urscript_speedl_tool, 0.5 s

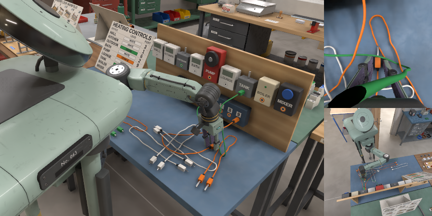R 237 683 858, 24 96 16, 55 0 -83, 26. Base. Camera 1558, 3 52 85, 100 -5 0

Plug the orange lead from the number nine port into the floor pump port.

speedl(in_tool([-0.012, 0.000, -0.001, 0.00, 0.00, 0.00]), a=5)
rq_move(199)
set_base([0.000, 0.000, 0.000])
